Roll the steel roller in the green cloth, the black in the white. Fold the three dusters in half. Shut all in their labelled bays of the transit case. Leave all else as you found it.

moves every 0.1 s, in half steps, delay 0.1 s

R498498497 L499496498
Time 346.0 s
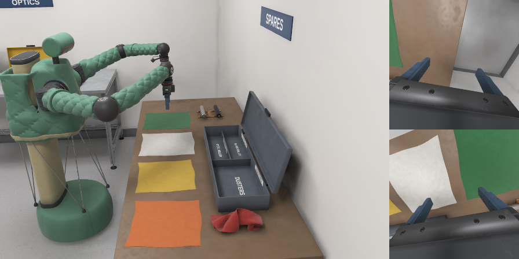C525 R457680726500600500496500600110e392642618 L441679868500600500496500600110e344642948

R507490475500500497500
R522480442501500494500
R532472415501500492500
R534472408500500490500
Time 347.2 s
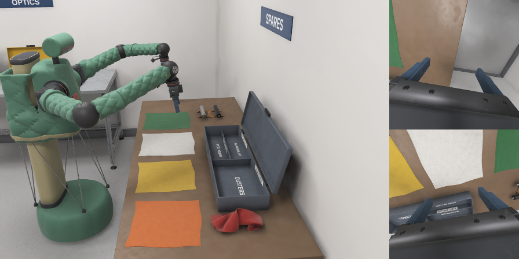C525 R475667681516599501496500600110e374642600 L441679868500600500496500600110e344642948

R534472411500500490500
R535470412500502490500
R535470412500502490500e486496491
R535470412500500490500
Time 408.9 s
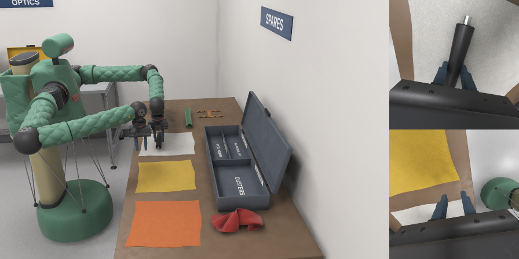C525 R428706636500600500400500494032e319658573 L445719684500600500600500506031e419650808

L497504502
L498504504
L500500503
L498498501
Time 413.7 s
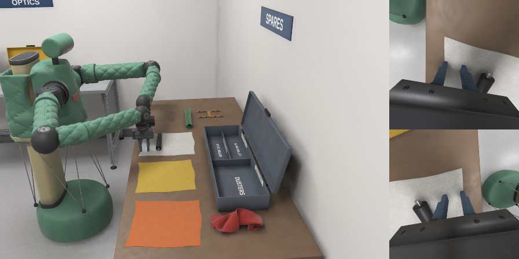C525 R427723663500600500400500494031e335660578 L424722705500600500600500506032e420649830

R501500502 L502498503
R504500502500500500490 L504498502500500500490
R507500502500500500493 L507498502
R507500502499500498490 L507498502500500500490
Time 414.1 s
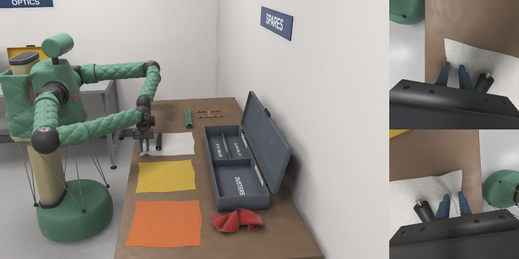C525 R428722663500600501400500494018e336660578 L425722705500600500600500506022e420649830

R506500501 L507498502
R506500501500500500494 L507498502499500498494
R508500501500502500494 L508498501499500498494
R510500503 L510498503500500500495
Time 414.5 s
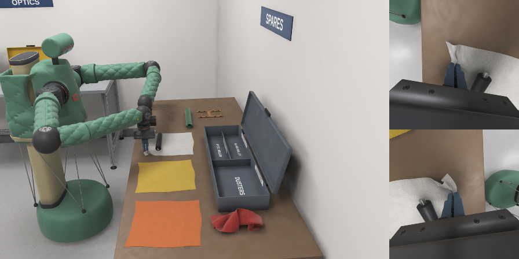C525 R429722663500600500400500494002e336660578 L427722705500600500600500506002e420649830

R507500502
L501498502
hold
hold
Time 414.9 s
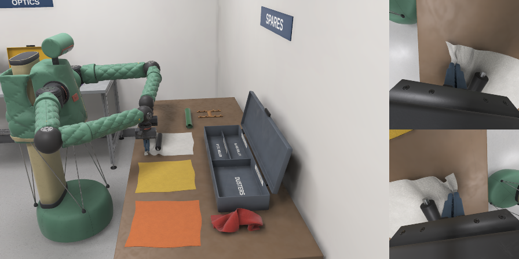C525 R431722663500600500400500494002e338660579 L428722705500600500600500506002e420650830

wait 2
R498496501 L498494501
R500492500500500503500 L500490500
R503482500499500506500 L500482500500500503500
R503474500499498506500 L503474500500500507500
R506470501499500508500 L506470501500500510500
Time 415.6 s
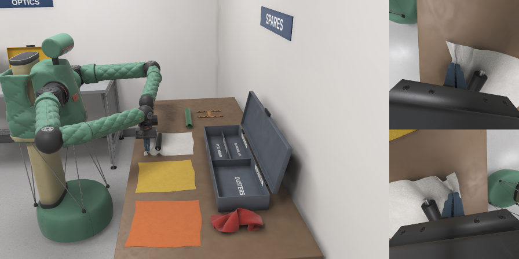C525 R431721663498600500400498494002e339660579 L429721705499600500600501506002e420649830

R508470501498500511500 L508470501498500511500
R511472502499500513500 L510474503499500513500
R512474503499500513500e537490517 L512474503498500514500e502514489
R514476502499500516500 L513476501499500516500e501510487
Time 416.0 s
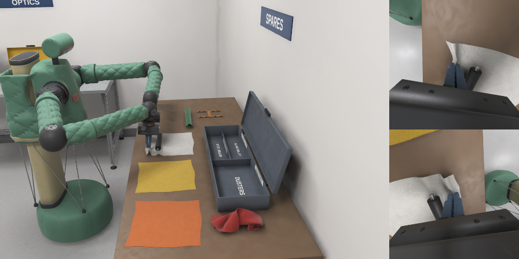C525 R433716663490600500401490494002e343659581 L431716705491600500599509506002e420650830

R517478503497500517500 L517478503499500518500
R520482503499500518500 L517484503499500518500
R520484503499500518500 L520484503499500518500
R520486503499500518500 L520486503499500518500
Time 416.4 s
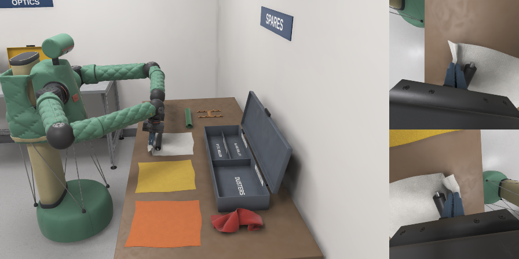C525 R437712663479598499402479494002e350658584 L434712705479598499598521506002e420651829

R520486503499500518500e550494528 L520488503499500518500e500520483
R520488503499500518500 L520490503499500518500e501524477
R521492505497500520500 L522492503499500518500
R522498503499500518500 L522498503499500518500
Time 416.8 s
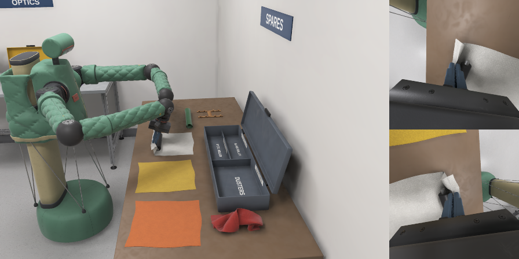C525 R442710664465594498406465494002e359656589 L439710705465594498594535505002e421654828

R522500503499500518500 L521500502499500518500
R521502502497500517500e545502531 L518504501500500517500
R520502503497500517500e548494534 L520504503499500516500
R521504505499500513500e544492532 L521504505499500513500
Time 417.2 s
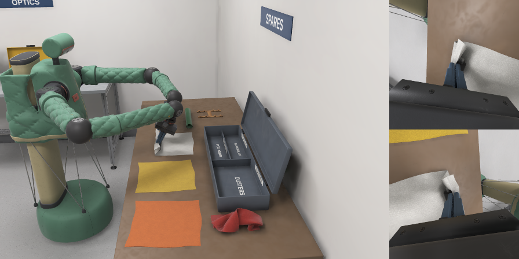C525 R447711664453588497412453495002e367656594 L444710705453588497588547505002e421660824

R520506503498500511500e540496530 L521508505499500513500
R520508503500498510500e541496532 L518508501500500510500
R517512503499500508500e533494528 L514512502500500507500
R514510502499500506500e532496526 L512510503499500506500
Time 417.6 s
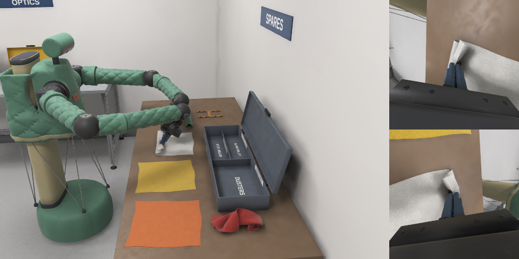C525 R451713664445583497417445495002e374654599 L449712705445583497583555505002e421663820

R510508503e527492523 L510508503
R507506502500500503500e523488521 L507506502500500503500
R504506502e521494519 L504508502
Re520494517 L504502502
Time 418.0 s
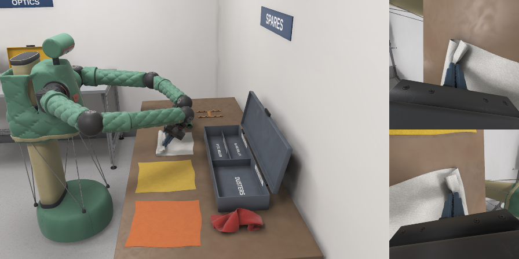C525 R454716664442581497419442495002e377650602 L451715706442582497582558505002e420666819

R500500500
Re514498512 L497500502
L498498501498500501500
hold
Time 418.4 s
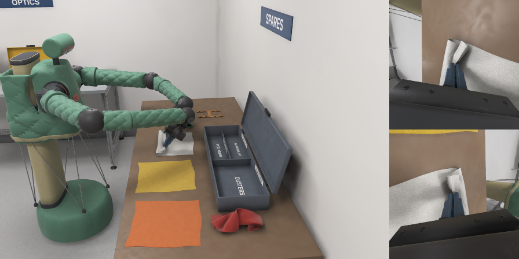C525 R455716664441581497419441495002e378648603 L452716706442581497581558505002e420666818

hold
hold
R500496503500500500511
R500494503500500500514e516492515
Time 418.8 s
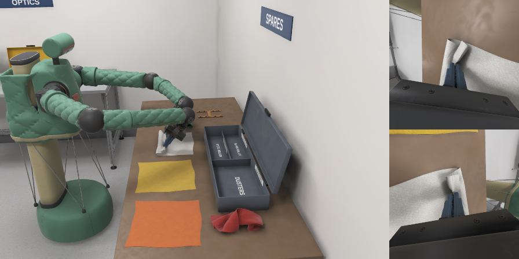C525 R455716664442581497419441495002e378648603 L452716706442581496581559504002e420667818

R502492503 L497496502
R504488502
R510484503e523494521
R517478503e526486525
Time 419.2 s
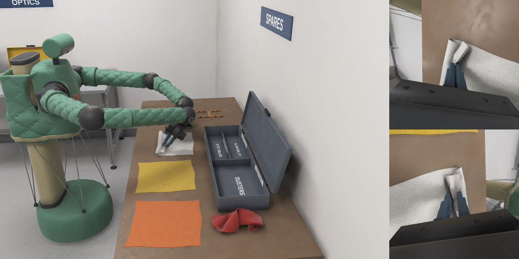C525 R455715664442581497419441495016e379646604 L452716706442581496581559504002e420667818

R522468503500500497500e525474527
R521464502501500492509e517476520
R517466500503494480500
R509472496503490470509
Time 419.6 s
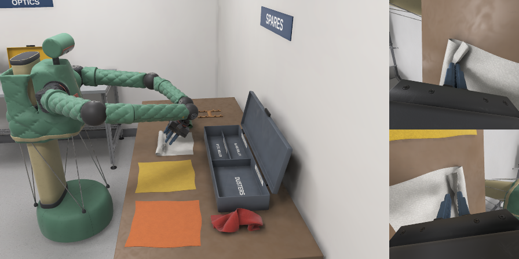C525 R460710665443582497418443495024e381640607 L452716706442581496581559504002e420667818

R505474494505488466500
R505474494507488465507
R504478495507486465500
R500480497505484466507e471500477
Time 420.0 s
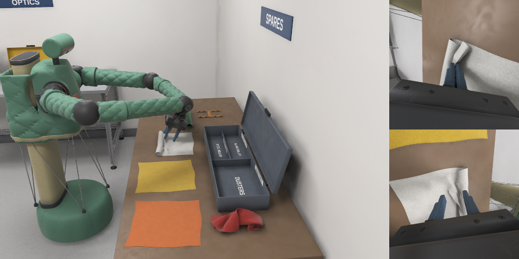C525 R462706663463593497408463486040e373638601 L452716706442581496581558504002e420667818

R499484498502482469500
R496486501502482469507
R493488500500480470500
R491488502499478471505
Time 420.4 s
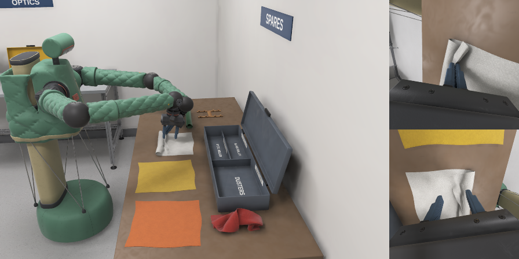C525 R462703663487599496405486474054e364638594 L452716706442581496581559504002e420667818

R489490505497476472500
R486492505497476472506
R486494505496476471500
R486494505495476474506e470508482
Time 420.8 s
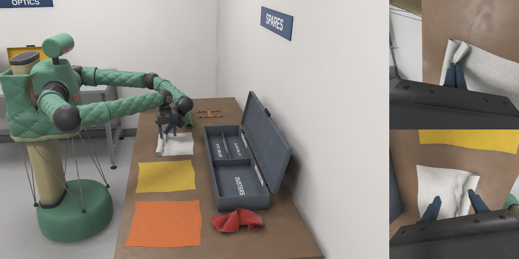C525 R460701663508600494409505458065e356640589 L452716706442581496581559504002e420667818

R488494507495474474500
R488492507495474474505
R488492507494476472500
R488494507494478475500
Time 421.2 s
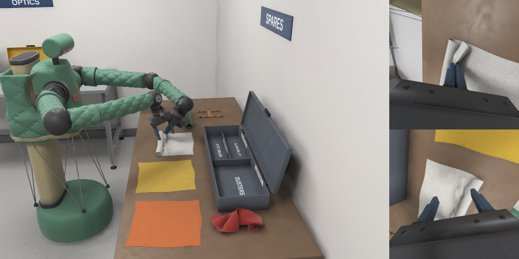C525 R458701664528596494421520442076e347642584 L452716706442581496581559504002e420667818

R490496507497486485500
hold
hold
hold
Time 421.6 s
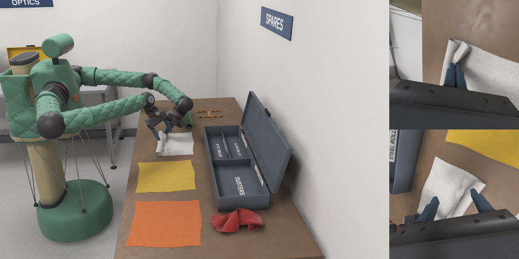C525 R457700664540592495431527433076e342644581 L452716706442581496581558504002e420667818

hold
R494494505496490488505
R490494510492480479510
R487494512488476474500
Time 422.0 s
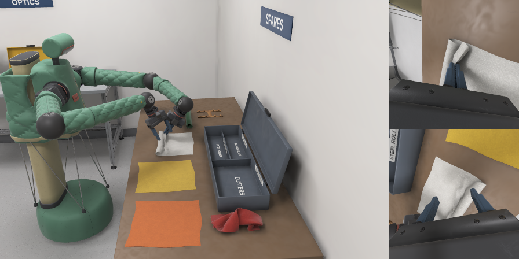C525 R456700665544589496435529430086e339646580 L452716706442581496581559504002e420667818

R488496514488476474505
R490498517487476472500
R492498516485478473504
R491496519484478475500
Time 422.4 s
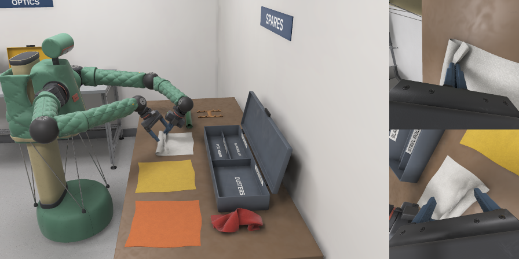C525 R454700667559581497452533419091e335648578 L452716706442581496581559504002e420667818

R493496520484480475503
R492498523482480476500
R493500525479480475503
R495500526479482475500e504504499
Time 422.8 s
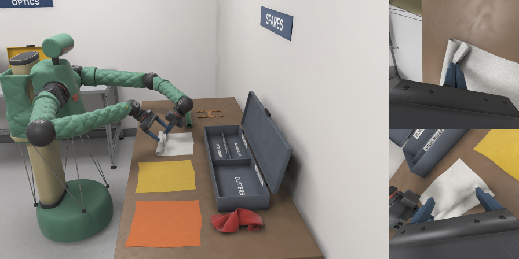C525 R453700671573568498470529409098e332651577 L452716706442581496581559504002e420667818

R495500526479482475503
R495498526479482475500
R492502526479482475503
R492500526479482475500
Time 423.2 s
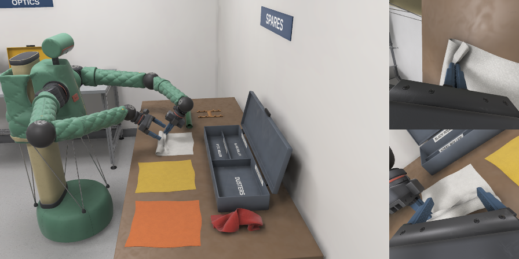C525 R452701676584554499487518402104e332652577 L452716706442581496581559504002e420667818

R493504528479482475503
R495516526481484477500
R497530522483486480500
R498534514491492487500
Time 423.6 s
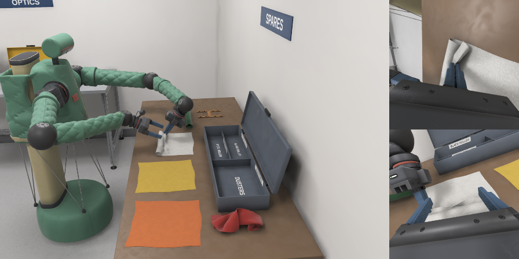C525 R451703681592539503502504400110e333655577 L452716706442581496581558504002e420667818

R498532507
R497524502
R498516501
R498512501
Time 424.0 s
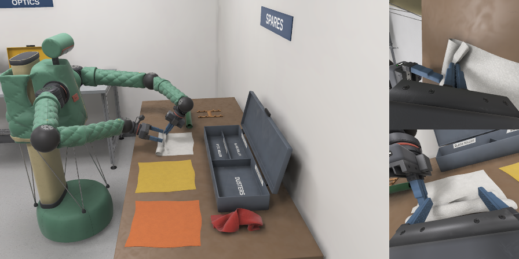C525 R451710683594534505505500400110e335658578 L452716706442581496581559504002e420667818

R498510501
R498506501
R498504501
Re508496501
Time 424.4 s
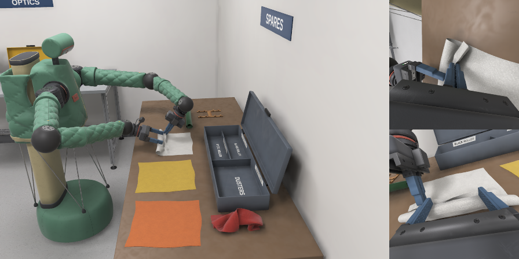C525 R451713683594534505505501400110e335659578 L452716706442581496581559504002e420667818

hold
L500500503504500495500
hold
hold
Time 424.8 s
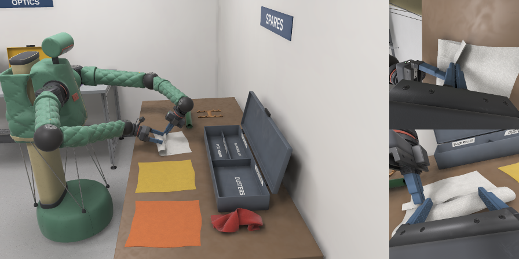C525 R452713683594534502504495400110e337658578 L452716706442581497581558505002e420667818

L498498501498500501500
L500498503
hold
hold
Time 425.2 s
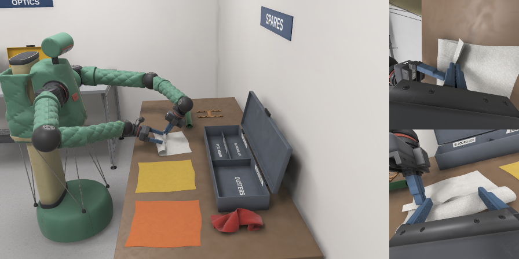C525 R451713683594533504505498400110e336658578 L452716706442581497581558505002e420667817

R497502502
R497498502
R498494504
R498490504
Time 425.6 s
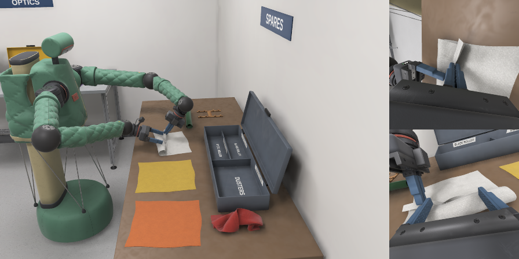C525 R451712683594534505505499400110e336658578 L452716706442581497581558505002e420667817

R497486502503498500500
R496488501500494497500
R494492502501492494500
R493494500503490490500
